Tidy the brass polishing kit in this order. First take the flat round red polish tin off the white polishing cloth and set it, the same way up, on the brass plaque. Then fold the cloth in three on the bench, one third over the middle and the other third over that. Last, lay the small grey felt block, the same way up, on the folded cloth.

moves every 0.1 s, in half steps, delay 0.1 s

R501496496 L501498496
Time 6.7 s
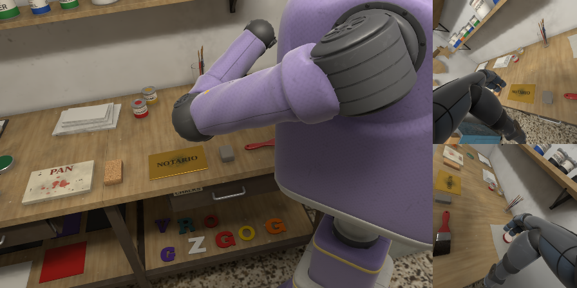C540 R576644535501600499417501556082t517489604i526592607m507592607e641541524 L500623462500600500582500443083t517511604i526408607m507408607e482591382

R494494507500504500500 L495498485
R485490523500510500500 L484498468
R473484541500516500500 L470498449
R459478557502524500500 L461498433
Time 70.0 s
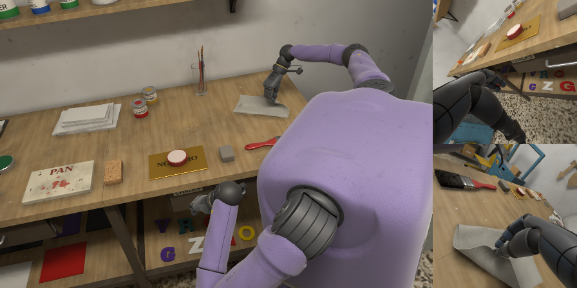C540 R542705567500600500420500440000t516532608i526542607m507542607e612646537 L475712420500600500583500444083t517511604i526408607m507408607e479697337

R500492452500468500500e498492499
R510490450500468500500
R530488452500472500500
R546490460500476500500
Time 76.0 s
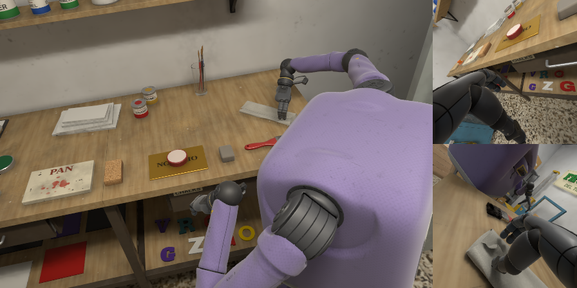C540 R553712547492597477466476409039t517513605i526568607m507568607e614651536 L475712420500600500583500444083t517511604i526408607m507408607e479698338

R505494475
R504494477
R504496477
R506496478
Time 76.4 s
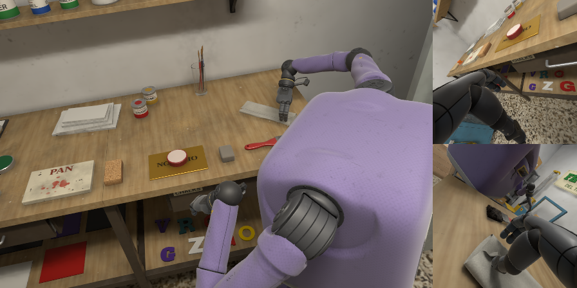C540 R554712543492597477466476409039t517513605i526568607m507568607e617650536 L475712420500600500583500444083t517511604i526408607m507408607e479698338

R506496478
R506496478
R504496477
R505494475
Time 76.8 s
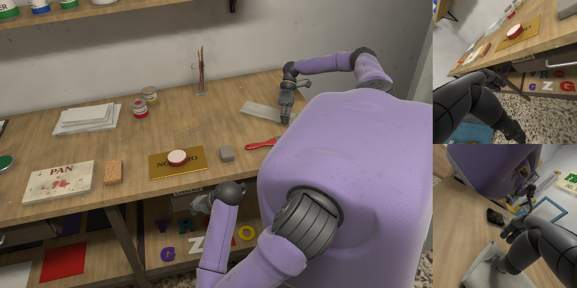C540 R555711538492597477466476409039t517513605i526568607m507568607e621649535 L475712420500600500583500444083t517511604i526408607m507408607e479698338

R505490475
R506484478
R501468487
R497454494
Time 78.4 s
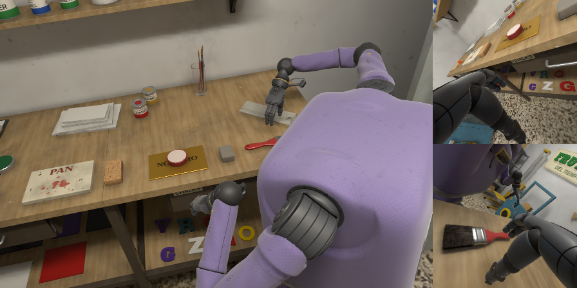C540 R538699524492598484442482420077t517493605i526586607m507586607e622645535 L475712420500600500583500444083t517511604i526408607m507408607e479698338

R414488441506540494500e443484511
R413488443506542494500
R414490441505542491500
R417488443504538493500
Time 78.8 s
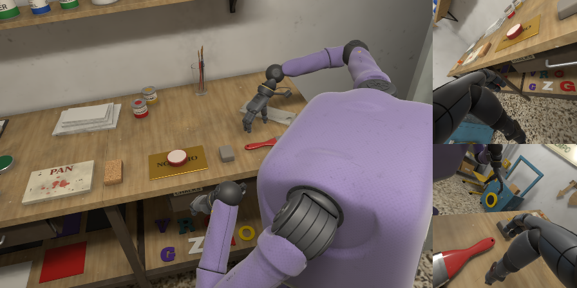C540 R519697512493599492420490441077t517493606i526587607m507587607e610642537 L475712420500600500583500444083t517511604i526408607m507408607e479698338

R421488445506538494500
R424490447506538494500
R428492452506534494500e409472485
R443492463503528495500
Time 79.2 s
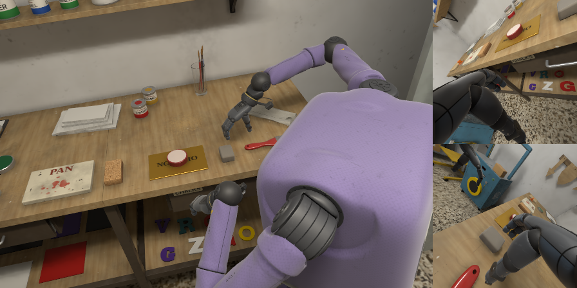C540 R501696500497600498406497465077t517493606i526587607m507587607e591637537 L475712420500600500583500444083t517511604i526408607m507408607e479698338

R460494473502520497500
R481496485501512498500
hold
hold
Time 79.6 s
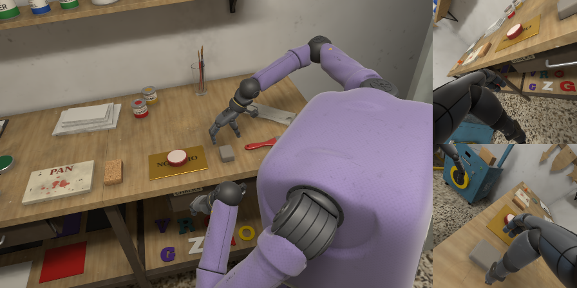C540 R492695494500600500402500480077t517493606i526587607m507587607e579634534 L475712420500600500583500444083t517511604i526408607m507408607e479697337

R503498499
hold
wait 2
R504500500
hold
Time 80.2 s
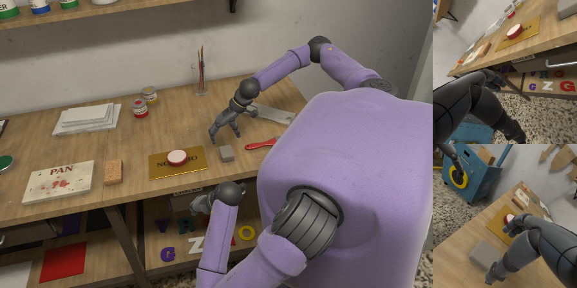C540 R492695494500600500402500480077t517493606i526587607m507587607e579634534 L475712420500600500583500444083t517511604i526408607m507408607e479697337

hold
hold
R501516498
R501536498
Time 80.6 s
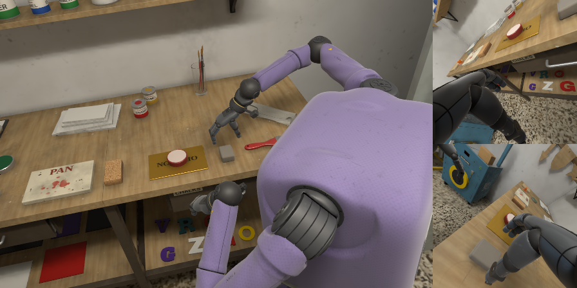C540 R492696494500600500402500480077t517493606i526587607m507587607e579635534 L475712420500600500583500444083t517511604i526408607m507408607e479697337

R502544497500498500500
R502542497
R501540498
R501538498
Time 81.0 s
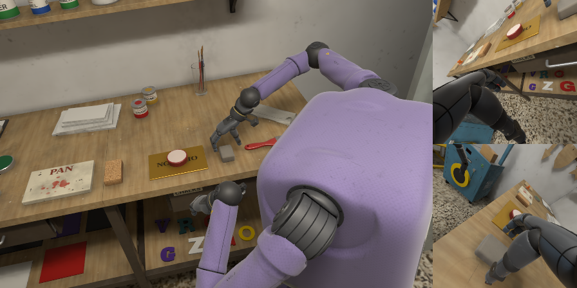C540 R492707494500600500402500479077t517493606i526587607m507587607e578641533 L475712420500600500583500444083t517511604i526408607m507408607e479697337

R501534498e490516497
R503528499e492512498
R503516499e492506498
Re498506499
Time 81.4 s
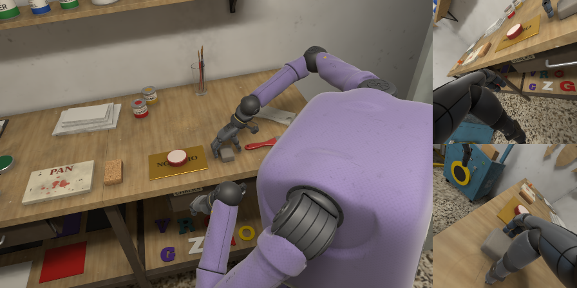C540 R492713494500600500402500479077t517493606i526587607m507587607e577643533 L475712420500600500583500444083t517511604i526408607m507408607e479698337

hold
hold
Rt500504500i500495500m500495500
hold
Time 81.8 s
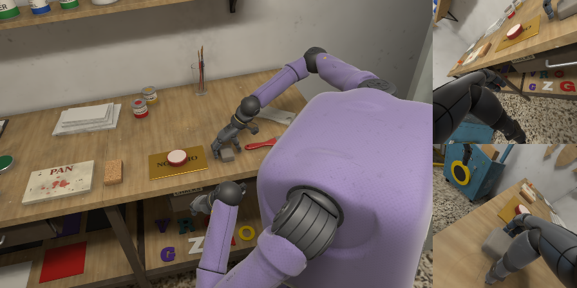C540 R492713494500600500402500479075t517494606i526586607m507586607e577644533 L475712420500600500583500444083t517511604i526408607m507408607e479697337

Rt500504500i500495500m500495500
Rt500504500i500495500m500495500
Rt500504500i500495500m500495500
Rt500504500i500495500m500495500
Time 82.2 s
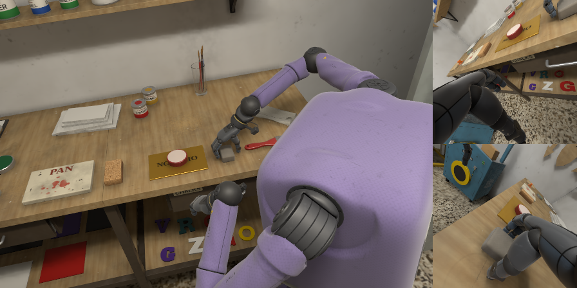C540 R492713494500600500402500479065t517499606i526580607m507580607e577644533 L475712420500600500583500444083t517511604i526408607m507408607e479697337

Rt500504500i500495500m500495500
Rt500504500i500495500m500495500
Rt500504500i500495500m500495500
Rt500504500i500495500m500495500
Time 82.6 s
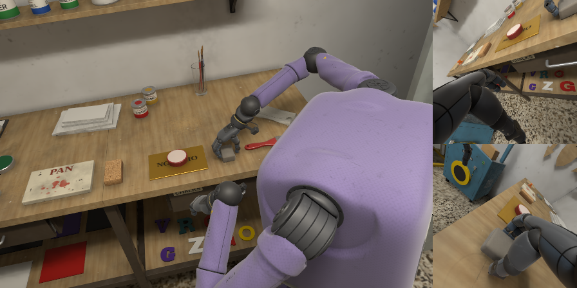C540 R492713494500600500402500479054t517504606i526574607m507574607e577644533 L475712420500600500583500444083t517511604i526408607m507408607e479697337

Rt500504500i500495500m500495500
Ri500495500m500495500
Rt500499500i500499500m500499500
Rt500504500i500497500m500499500
Rt500510500i500495499m500498500
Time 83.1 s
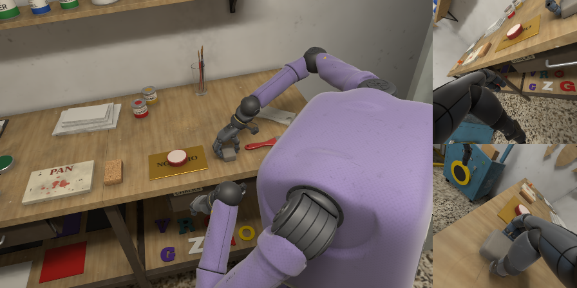C540 R492713494500600500402500479046t517507606i526569607m507569607e577644533 L475712420500600500583500444083t517511604i526408607m507408607e479697337

Rt501514499i500492498m500496499
R501494498
R501476498t501513499i500490498m500494499
R503452499
R508438507500502500500
R517440519500506500500t500513499e524466507
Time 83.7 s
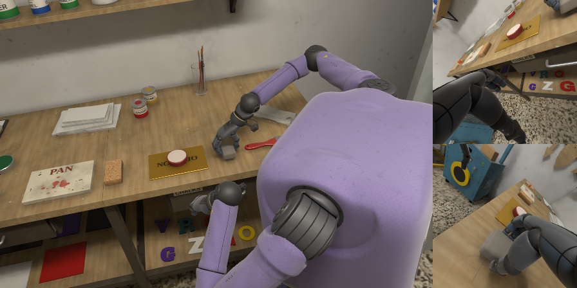C540 R492706494500600500402500479045t517508606i526569607m507569607e579640534 L475712420500600500583500444083t517511604i526408607m507408607e479697337

R532458544500516500500e544476511
R551478568500524500500e567492515
R562492581500526500500e582500514
R564496585500528500500e580504509
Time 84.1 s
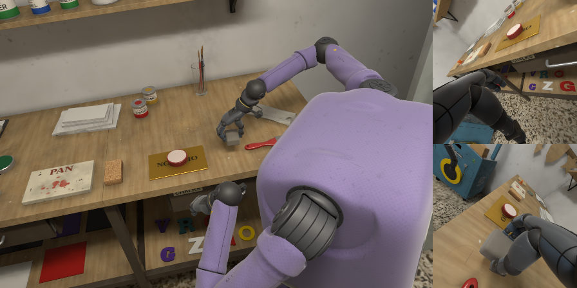C540 R498699504500600500400500490045t517508606i526569607m507569607e588637536 L475712420500600500583500444083t517511604i526408607m507408607e479698338

R563496587500530500500e580504505
R563498587500528500500e576506500
R563498587500528500500
R564498585500528500500
